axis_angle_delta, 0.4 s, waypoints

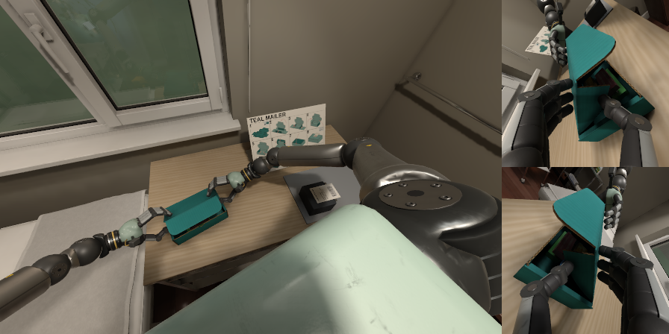R 502 -85 123, 6 93 -36, 58 26 77, 36, tips 0 -28 146, 23 28 147, 0 26 146, -23 26 147. L 494 111 127, 10 -93 -36, -60 23 -77, 37, tips 0 29 145, 23 -27 147, 0 -26 147, -23 -26 146. Base. Head -30 52. Camera 119 -37 779, 53 -31 -79, -50 -87 0

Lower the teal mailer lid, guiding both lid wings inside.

right position: -0.3 0.1 -0.6; rotation: -0.12 -0.99 0.10 3.2; gripper: 3.5; thumb: 0.0 0.0 -0.1; index: 0.0 -0.4 0.0; ring: 0.0 0.0 0.0
left position: -0.3 -0.1 -0.5; rotation: 0.13 -0.98 -0.12 3.2; gripper: 3.7; thumb: 0.0 -0.1 0.0; index: 0.0 0.2 -0.1; middle: 0.0 0.0 0.0; ring: 0.0 -0.1 0.1
